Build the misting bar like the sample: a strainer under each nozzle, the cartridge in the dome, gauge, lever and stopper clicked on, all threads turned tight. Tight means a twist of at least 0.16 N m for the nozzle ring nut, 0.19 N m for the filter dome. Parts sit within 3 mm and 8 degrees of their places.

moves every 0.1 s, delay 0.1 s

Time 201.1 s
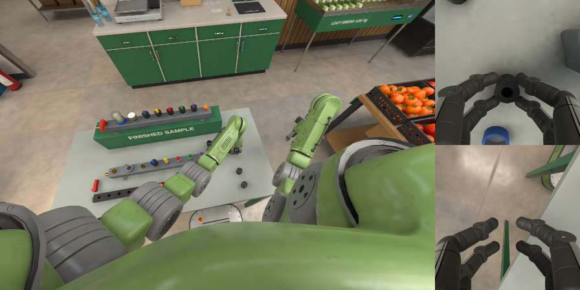C563 R597667344500600500419500441022t518481646i518519647m482519646r482481646e560627280 L518698344500600500402500519020t518517646i518481646m482482646r482518647e477626279 E490562

Lt500497499i500505498m500506498r500494498
Lt500493497i500511496m500512495r500488495
L499498499t500490496i500513495m500515494r500486494
L499492499t500491496m500512495
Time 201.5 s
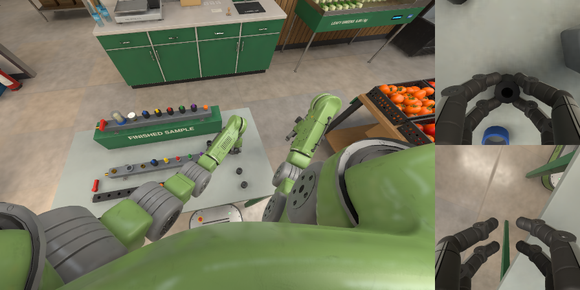C563 R597667344500600500419500441022t518481646i518519647m482519646r482481646e560627280 L518698344500600500402500519013t518514646i518485645m482486646r482513646e477626279 E490562

L499484498500498500500t500495498i500507498m500508497r500492497
L497474498499491500500m500507497
L495464498500483500500
L487458496500474500500i500509497m500509497r500491497
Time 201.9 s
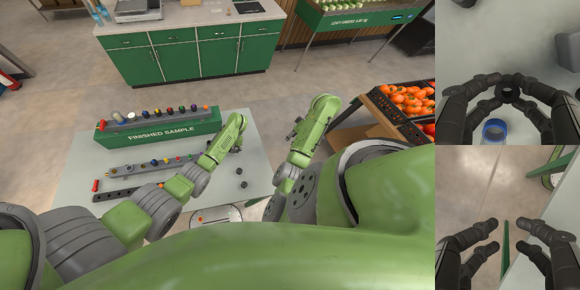C563 R597667344500600500419500441022t518481646i518519647m482519646r482481646e560627280 L518692344500600500401500513012t519513645i518485646m482486645r482513645e476626279 E490562

L479456493499467500500t500494497i500510496m500511496r500489496
L471460491499464500500t500492497i500512495m500513495r500488495
L463467490499464500500m500512495
L457476488499464501500
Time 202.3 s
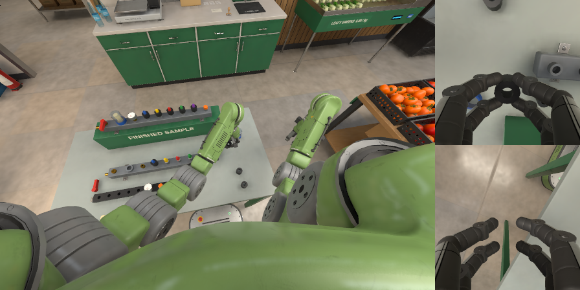C563 R597667344500600500419500441022t518481646i518519647m482519646r482481646e560627280 L508672341501600501408501462011t519513645i518486645m482487645r482513645e469629275 E490562

L454483487499464501500t499493497
L452489487499464501500i500511496
L450494487499464501500i500510496m500511496
L449497487499463501500
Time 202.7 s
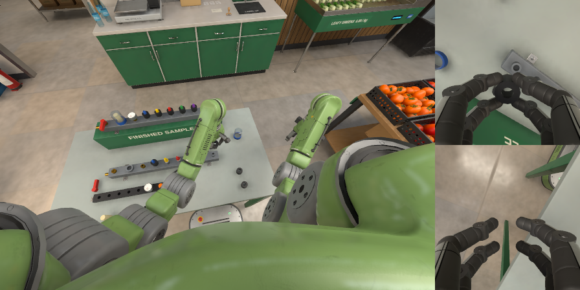C563 R597667344500600500419500441022t518481646i518519647m482519646r482481646e561627280 L488665336501600501441501420011t519513645i518486645m482487645r482513645e460631267 E490562

L449499486499463501500
L449500486500464501500m500511496r500489496
L450500486500464501500
L451500487499464500500t500494497
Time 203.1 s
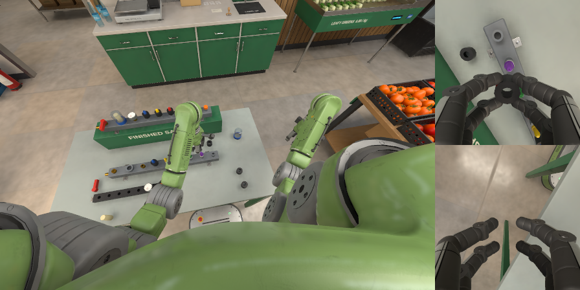C563 R598667344500600500419500441022t518481646i518519647m482519646r482481646e561627280 L469665331500600501485501401011t519513645i518486645m482487646r482513645e453631260 E490562

L453501487499465500500
L459501489500466501500m500510496r500490496
L467501491500469501500t499493497m500511495r500488495
L478502493500479501500t499492497i501511496m501512495
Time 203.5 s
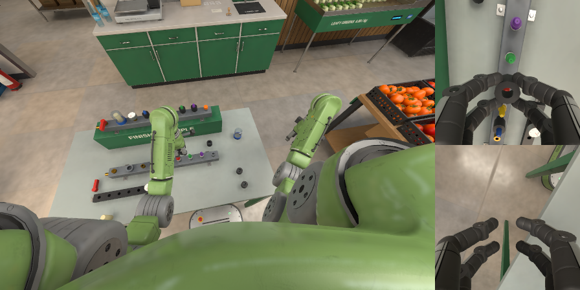C562 R598667344500600500419500441022t518481646i518519647m482519646r482481646e561627280 L450665326501600500538500407011t519513645i518486645m482487646r482513645e448631254 E490562

L487504495499489501500r501487495
L494503498i501512495
Le500485494
hold
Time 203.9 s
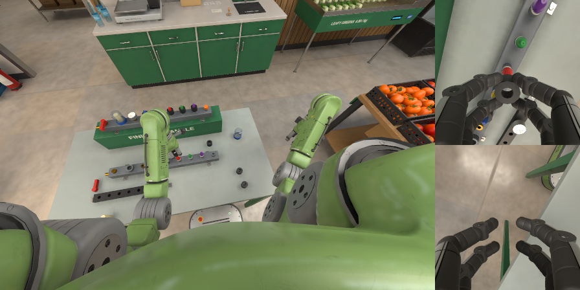C562 R598667344500600500419500441022t518481646i518519647m482519646r482481646e561627280 L443666324500600500556500417011t519513645i518486645m482487645r482513645e446631252 E490562

Le500484493
hold
hold
L499510499501500500500
L499521499e500512495
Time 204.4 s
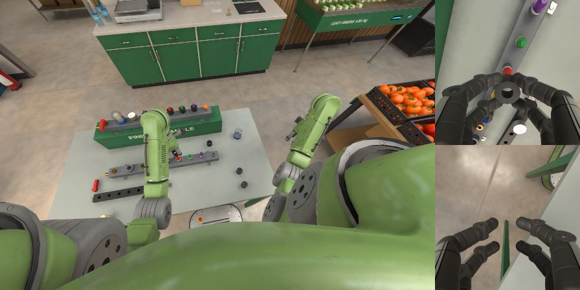C562 R598667344500600500419500441022t518481646i518519647m482519646r482481646e561627280 L443667324500600500556500417011t519513645i518486645m482487645r482513645e446633252 E490562

L499524499i501511496m501512495r501488495
L500523499
L500520498
L499517498
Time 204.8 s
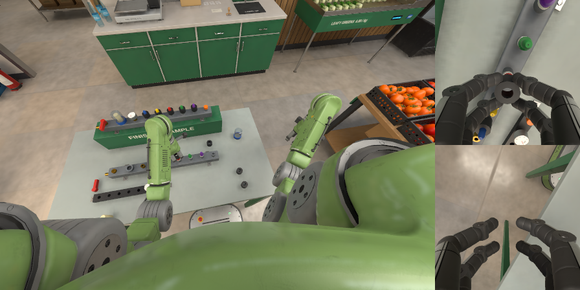C563 R598667344500600500419500441022t518481646i518519647m482519646r482481646e561627280 L443676324500600500556500417011t519513645i518486645m482487645r482513645e446637250 E490562

L499513499
L499510499
L500507499
L500504499
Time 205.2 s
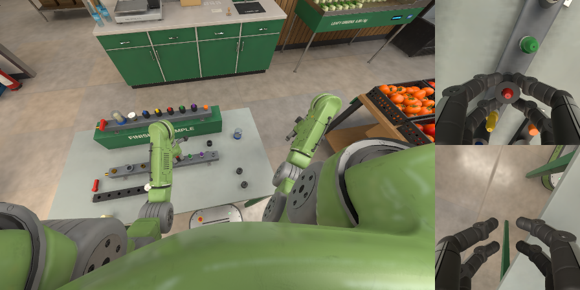C562 R598667344500600500419500441022t518481646i518519647m482519646r482481646e561627280 L443683324500600500556500417011t519513645i518486645m482487645r482513645e446639249 E490562

hold
L499500499
Lt499494498i501508497m501509497r501491497
Li501508497m501509497r501491497
L499500499500504500500t499492497i501511496m501511495r501488495
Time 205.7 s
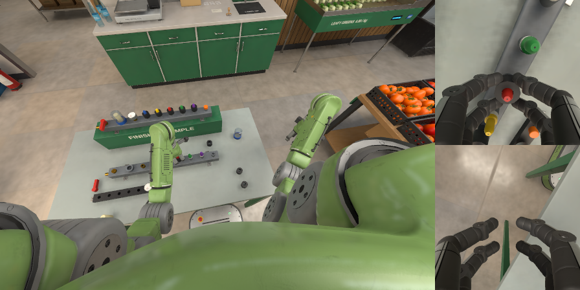C562 R598667344500600500419500441022t518481646i518519647m482519646r482481646e561627281 L443684324500600500556500417011t518513646i518486645m482487645r482513646e446640249 E490562

L499501499500524500500i501510496m501511495r501488495
L499501499500545499500i501510496m501511495r501489495
L499500499500555499500t500493497i501509496m501510496r501489496
L499500499500557500500
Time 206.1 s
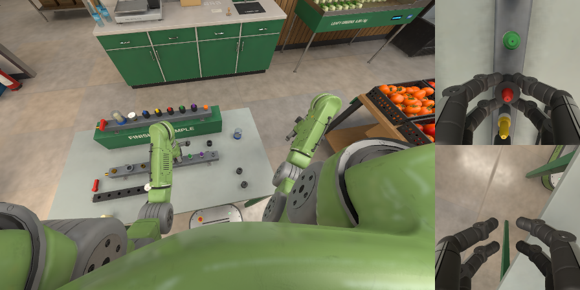C562 R598667344500600500419500441022t518481646i518519647m482519646r482481646e561627281 L443684324501600500503500400011t518513645i518486645m482487645r482513645e446638249 E490562

L499500499500557500500
L499500499500557500500t499492497i501511496m501511496r501488496
L499500499501557500500t499492496i501512495m501512495r501487495
L499500499501557500500i501513495m501512495r501487495
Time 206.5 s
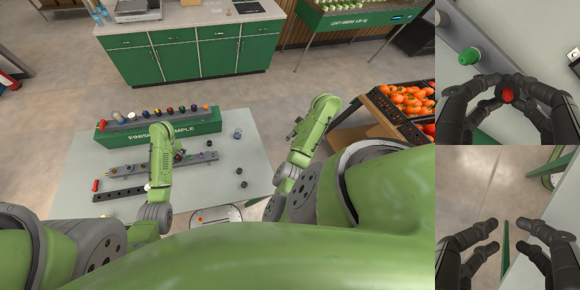C562 R598667344500600500419500441022t518481646i518519647m482519646r482481646e561627280 L443684324500600500434500425011t519513645i518486645m482487645r482513645e446637249 E490562

L499500499500557500500i501512496m501512495r501488495
L500500499500557500500i501512495m501513495r501488495
Re500501500 L500500499500557500500t499492496i501514494m501514494r501486494e500490500
L499500499500557500500t499491496i501514494m501514494r501486494
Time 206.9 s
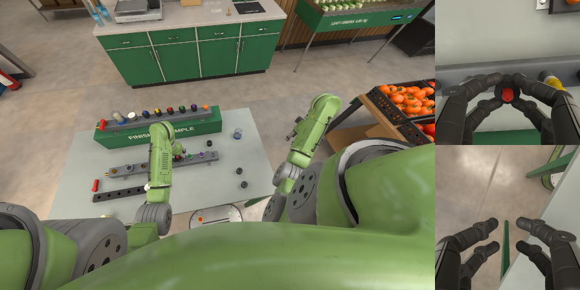C563 R598667344500600500419500441022t518481646i518519647m482519646r482481646e561627280 L443684324500600500401500512011t519512645i518486645m482487645r482513645e446634248 E490562

L499500499500557500500i501515494m501515493r501485493
L500500499500557500500t499490496i501515494m501516493r501485493
L499500499500557500500i501516494m501516493r501484493
L499500499500557500500i501516493m501516493r501484493
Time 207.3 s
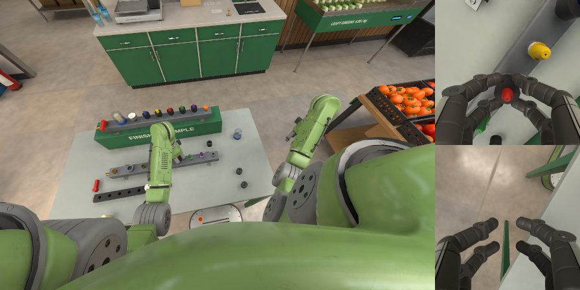C562 R597668344500600500419500441022t518481646i518519647m482519646r482481646e561628281 L443685324500600499436500577010t519512645i518486645m482487645r482512645e446632248 E490562

L499500499500557500500i501516493m501516493r501484493
L499500499501557500500i501515494m501515493r501485494
L499500499501557500500t499491496i501514494m501515494r501486494
L499500499500557500500i501514494m501514494r501486494
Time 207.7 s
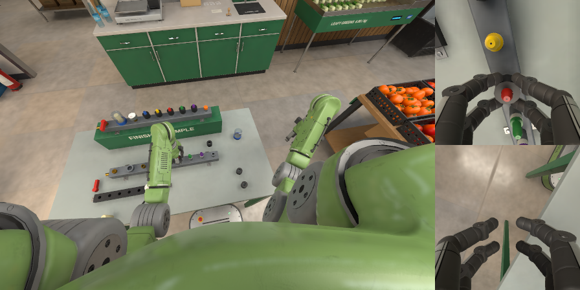C562 R597668344500600500419500441022t518481646i518519647m482519646r482481646e561628281 L443685324500600500517500598010t519512645i518486645m482487645r482512645e446629247 E490562

L499500499500557500500i501514494m501514494r501486494
L499500499500557500500i501513494m501514494r501487494
L499500499500557500500i501513494m501514494r501487494
L499500499500557500500i501513494m501514494r501487494
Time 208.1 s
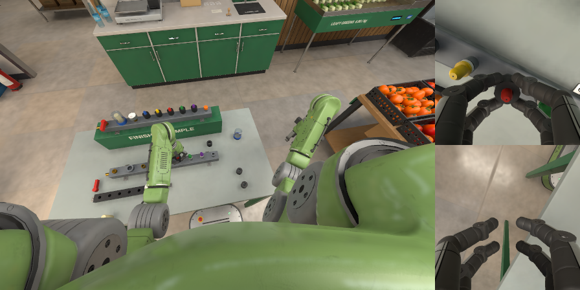C562 R598668344500600500419500441022t518481646i518519647m482519646r482481646e561628281 L443685324499600500586501551010t519512645i518486645m482487645r482513645e446626247 E490562

L499500499501557499500i501514495m501514494r501486494
L499500499500553499500t499493497i501511496m501511496r501489496
L499500499500534500500t500498499i500504499m500504499r500496499
L499500499500514500500t500501500i500499500m500499500r500501500
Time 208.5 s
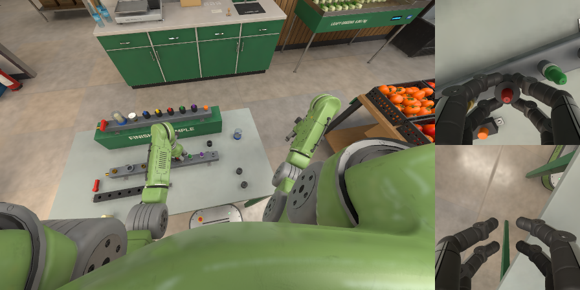C562 R598668344500600500419500441022t518481646i518519647m482519646r482481646e561628281 L443685324500600500597500474011t519513645i518486645m482487645r482513645e446624247 E490562

Lt500501500m500499500r500501500
Lt500502500i500498500m500498500r500501500
Lt500502500i500498500m500497500r500502500
Lt500503500i500496500m500496500r500503500
Lt499503500m500496500r500503500
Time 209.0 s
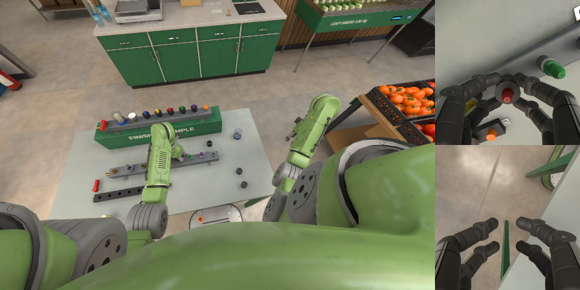C562 R598668344500600500419500441022t518481646i518519647m482519646r482481646e561628281 L443685324500600500595500468017t519516645i518483645m482484645r482516646e446623247 E490562

Li500498500
Lt500502500r500502500
Lt500502501i500499501m500498501r500503501
L500500499t500503501i500498501m500498501
Li500498501m500498501
Lm500498501
Lr500501500
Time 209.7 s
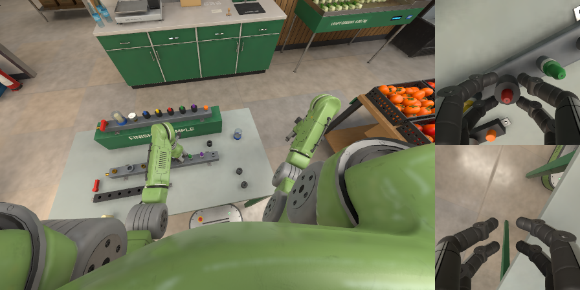C562 R598668344500600500419500441022t518481646i518519647m482519646r482481646e561628281 L443685324500600500595500468025t518521646i518479646m482480646r482520646e447623247 E490562

L499499499501487500500m500499500
Re500501500 L499499499501464500500e500500500
L500500499500448500500
L500500499500443500500
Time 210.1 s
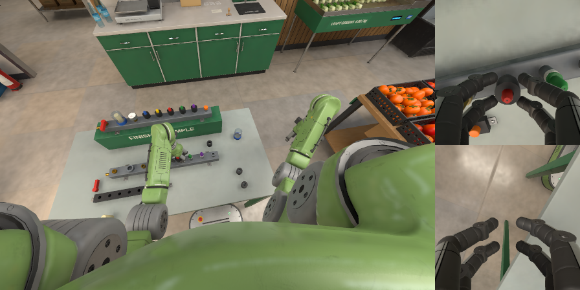C562 R598668344500600500419500441022t518481646i518519647m482519646r482481646e561628281 L443685324500600500599500514026t518521646i518479646m482479647r482521646e447624247 E490562

L500500499500442500500
L499499499500443500500
L499499499500443500500
L499499499500442500500
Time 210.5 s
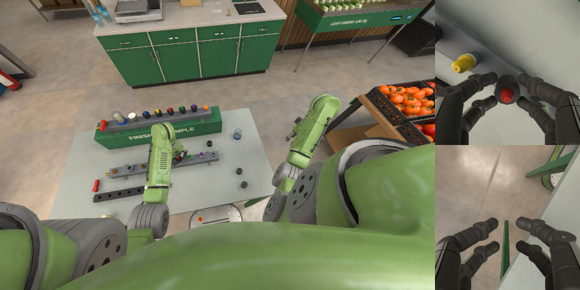C562 R598668344500600500419500441022t518481646i518519647m482519646r482481646e561628281 L443685324499600500562500578026t518521646i518479646m482479646r482521646e447626247 E490562

L500500499500442500500
L500500499500443500500
L499500499500443500500
L499499499500442500500
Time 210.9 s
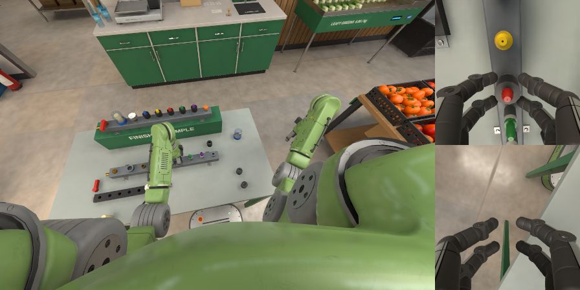C562 R598668344500600500419500441022t518481646i518519647m482519646r482481646e561628281 L443685324500600500480500598026t518521646i518479646m482479646r482521646e447630247 E490562

L500499499500443500500
L500500499500443500500
L499500499500442500500
L499499499500442500500
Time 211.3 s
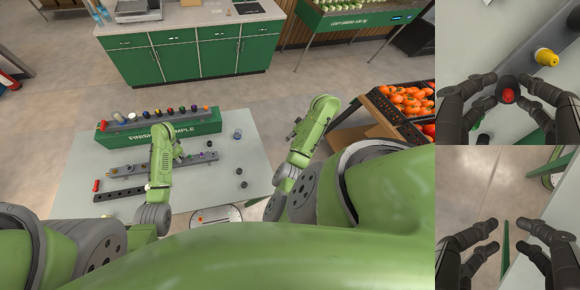C562 R598668344500600500419500441022t518481646i518519647m482519646r482481646e561628281 L443685324500600500407500537026t518521646i518479646m482479646r482521646e447633248 E490562

L499500499500443500500
L499500499500443500500
L500500499500442499500
L500499499500443500500
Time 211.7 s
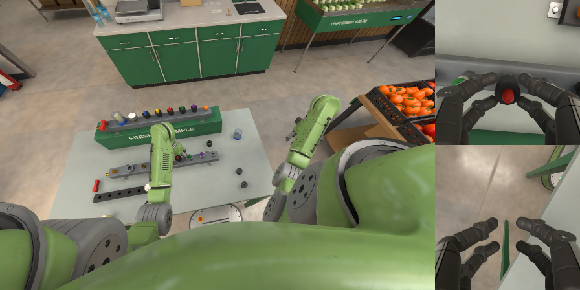C562 R598668344500600500419500441022t518481646i518519647m482519646r482481646e561628281 L443685324500600500407500463026t518521646i518479646m482479646r482521646e446636248 E490562

L499499499500443500500
L499499499500443500500
L499500499500442500500t500496500i500504500m500505500r500495500
L499500499500442500500
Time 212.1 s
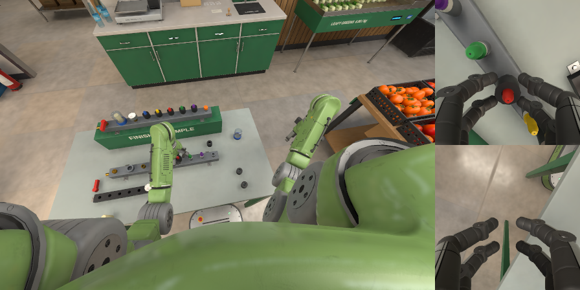C562 R598668344500600500419500441022t518481646i518519647m482519646r482481646e561628281 L443685324500600500479500402025t518520646i518480646m482479646r482521646e446639249 E490562

L500500499500456500500
L500500499500479500500t500496500i500504500m500504500r500496500
L500499499501498500500t500497499i500505498m500505498r500494498
L499499499501508500500t500489495i500517493m500518492r500482492
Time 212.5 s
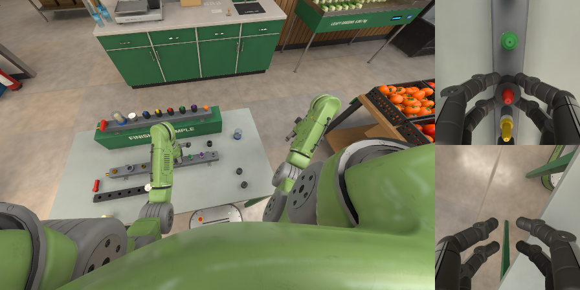C563 R598668344500600500419500441022t518481646i518519647m482519646r482481646e561628280 L443685324500600500518500402015t518516646i518484646m482484646r482516647e446640249 E490562

L499499499500522500500t500483491i500525487m500527486r500473486
L500499499500539500500t500485493i500522489m500523489r500476488
L500498499500551500500t500488495i500520491m500520491r500477489
L500498499500554500500t499487495i500521490m500520490r500476488
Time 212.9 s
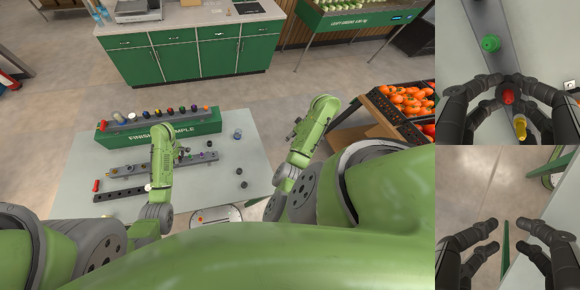C563 R598668344500600500419500441022t518481646i518519647m482519646r482481646e561628280 L443686324500600500477500403009t519512644i518487644m482489645r482513645e447639248 E490562

L500498499500555500500t499486493i500524488m500523488r500474486
L500498498500555500500t499484492i500526486m500524487r500472485
L500498499500555500500r500473485
L499498499500555500500t499486493i500524488m500522488r500475487
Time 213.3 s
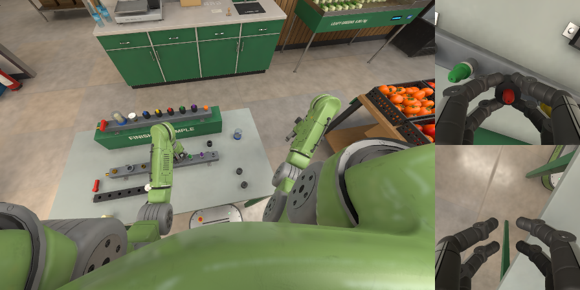C563 R598668344500600500419500441022t518481646i518519647m482519646r482481646e561628280 L443686324500600500412500452008t519511644i518487644m482489645r482513645e447637248 E490562

L499498499500555500500t499487494i500522489m500521489r500476488
L499498499500554500500t499488494m500520490r500477488
L499498499500554500500i500521490r500478489
L499498499500555500500t498489495m501519491
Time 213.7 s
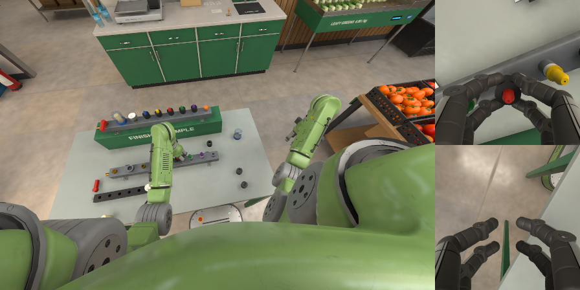C563 R598668344500600500419500441022t518481646i518519647m482519646r482481646e561628280 L443686324500600499409500541008t520511644i518487645m482489645r482512645e446634248 E490562

L499498499500555500500m501518491
L499498499500555500500
L499498499501555500500i501520490m501518491r501479490
L499498499501554500500t499490495m501518491r501480490
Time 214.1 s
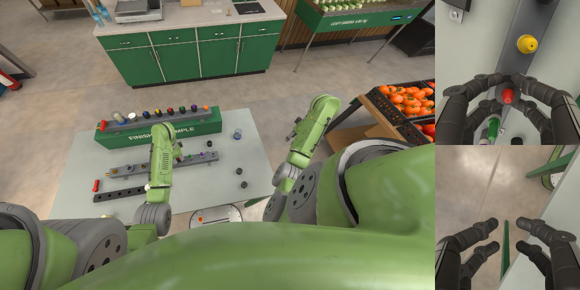C563 R598668344500600500419500441022t518481646i518519647m482519646r482481646e561628280 L443686324499600500469500595009t519512644i518487645m482489645r482512645e447632247 E490562

L499498499500555500500i501519491m501517492r501480491
L499498500500555500500i501519491m501517492r501480491
L499498500500555500500
L499498499500555500500
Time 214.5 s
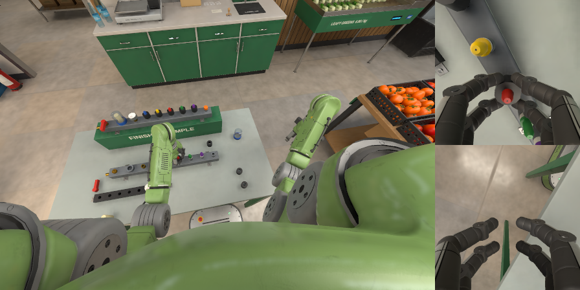C562 R598668344500600500419500441022t518481646i518519647m482519646r482481646e561628281 L443686324499600500550501587009t519512644i518487645m482489645r482512645e447630247 E490562

L500498500500555500500
L500498500501554499500
L500498499501554499500i501519491m501517492r501481491
L500498499500555500500
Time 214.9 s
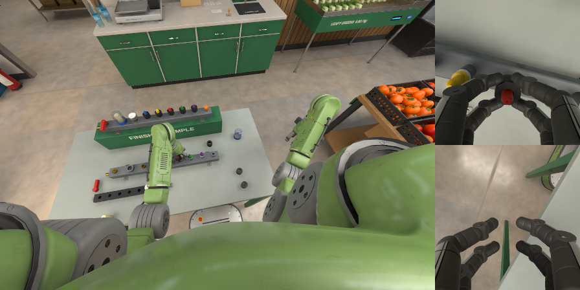C562 R598668344500600500419500441022t518481646i518519647m482519646r482481646e561628281 L443686324500600500595500532009t519512644i518487645m482489645r482512645e447628247 E490562

L500498499500555500500t498491496i501519491m501516492r501481491
L500498499500555500500i501519491m501516492r501481491
L500498499500543500500t499495498i501510496m501509496r501490496
L500498499500522500500t501500500i500501500m500501500r500499500
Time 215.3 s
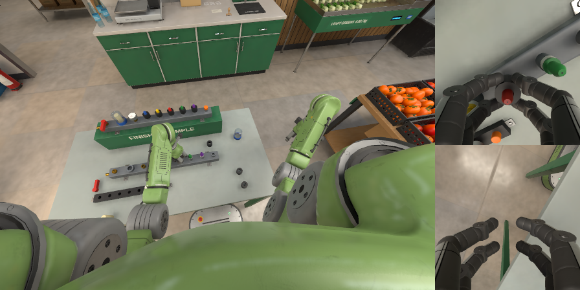C563 R598668344500600500419500441022t518481646i518519647m482519646r482481646e561628280 L443686324500600500586500449009t519512645i518487645m482489645r482513645e447624247 E490562

Lt500501500i500499500m500499500r500501500
L500498499500501499500t500501500i500499500m500499500r500501500
Lt499502499i500499499m500498499r500501499
Lt500503499i500498499m500498499r500502499
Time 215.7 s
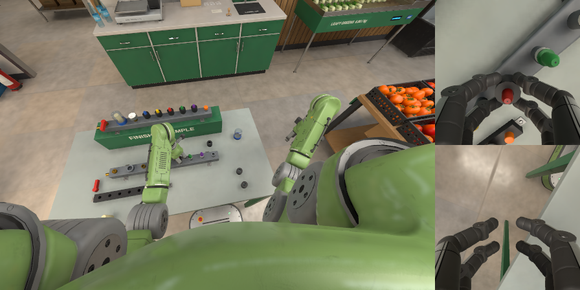C562 R598668344500600500419500441022t518481646i518519647m482519646r482481646e561628281 L443686324500600500583500444014t520514645i518484645m482486646r482515646e447624247 E490562

Lt500504499i500497499m500496499r500503499
L500499499t500503500m500497500r500503500
Lt500501500i500499500m500497500r500503500
L500500499500490500500t500499500i500501500r500501500
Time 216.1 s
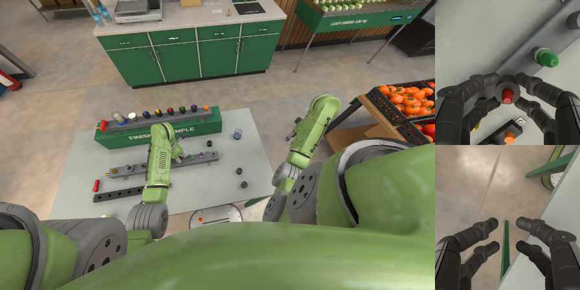C562 R598668344500600500419500441022t518481646i518519647m482519646r482481646e561628281 L443686324500600500583500444020t519518644i518482645m482483645r482518645e447624247 E490562

L500500499500468500500m500500501
L499500499500452500500m500501500r500499500
L499500498500447501500
L499500498500446501500
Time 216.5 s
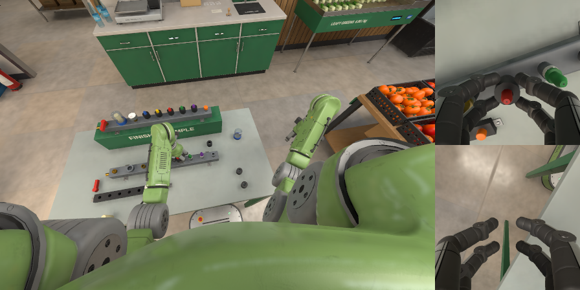C562 R598668344500600500419500441022t518481646i518519647m482519646r482481646e561628281 L443686324500600500600500492018t519517644i518483644m482482645r482518645e447626247 E490562

L500500499500446500500t500501501i500499501m500498500r500501500
L500500499500446500500t499503502i500497502m500497501r500502501
L499499499500446500500
L499499499500445500500t499502501m500498501r500502501
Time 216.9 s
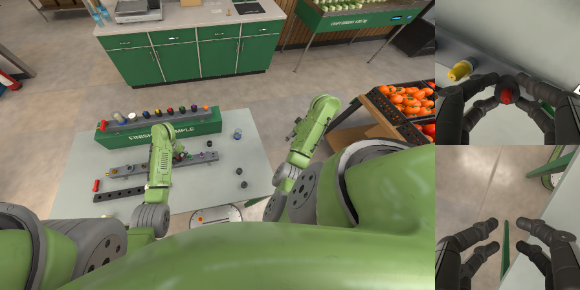C562 R598668344500600500419500441022t518481646i518519647m482519646r482481646e561628281 L443686324500600500566500575022t519519646i518481646m482481646r482519646e447629247 E490562

L499500499500445500500t500502501
L500500499500446500500i500499500m500499500r500502500
L500499499500446500500m500499500
L500499499500446500500t500501500i500499500r500501500
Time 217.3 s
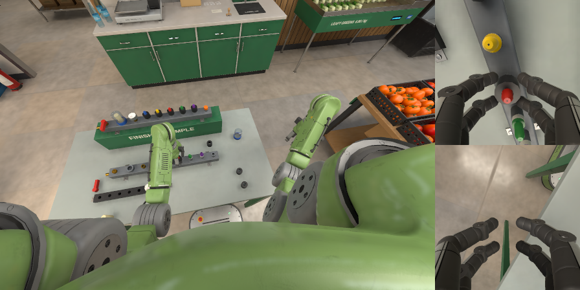C562 R598668344500600500419500441022t518481646i518519647m482519646r482481646e561628281 L443686324500600500500500600025t519520647i518480646m482480646r482521646e447632247 E490562

L499500499500446500500i500499500
L499500499500446500500
L499500499500446500500
L499499499500446500500
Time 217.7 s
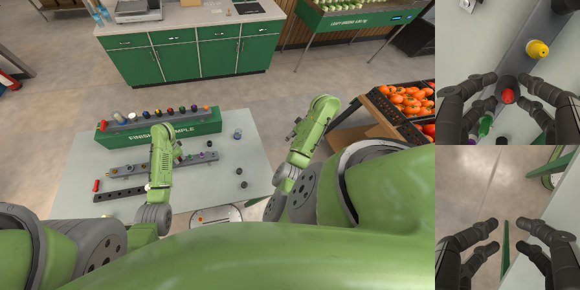C562 R598668344500600500419500441022t518481646i518519647m482519646r482481646e561628281 L443686324500600500427500568026t519521647i518479646m482479646r482521646e446634248 E490562

L499499499500446500500
L500499499500446500500
L500500499500446500500
L500500499500446500500
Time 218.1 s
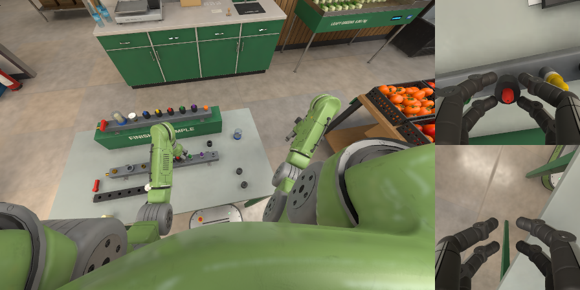C562 R598668344500600500419500441022t518481646i518519647m482519646r482481646e561628281 L443686324500600500402500483027t519521647i518479646m482479646r482521646e446637248 E490562

L499500499500446500500
L499499499500446499500
L499499499500446499500
L499499499500446500500
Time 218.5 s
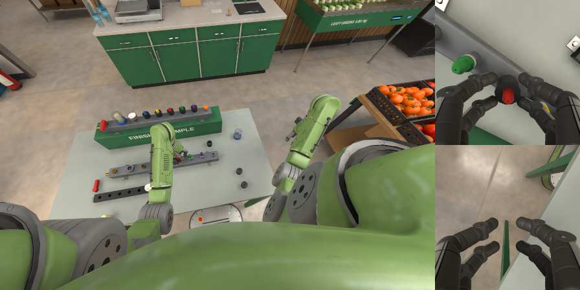C563 R598668344500600500419500441022t518481646i518519647m482519646r482481646e561628280 L443686324500600500437500422027t519521647i518479646m482479646r482521646e446639248 E490562

L500500498500445500500
L500500499500445500500t500495500i500505500m500504500r500496500
L500500499500446500500
L499499499500456500500t500495500r500496500
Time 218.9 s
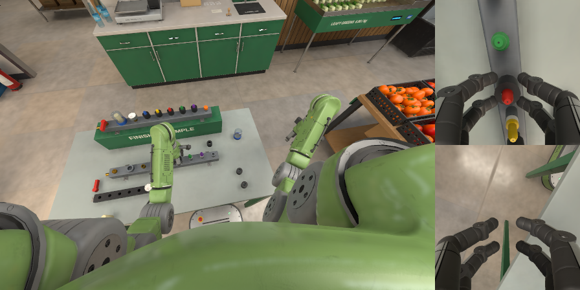C562 R598668344500600500419500441022t518481646i518519647m482519646r482481646e561628281 L443686324500600500515500401023t519519647i518480646m482480646r482520646e446641249 E490562

L499499499500478500500t500496500i500504500m500504500r500496500
L499499499500497500500t500498499i500504499m500503499r500497499
L500500499500507500500t500490496i500514494m500514495r500486495
L500500499500520500500t500485493i500522490m500522490r500478490
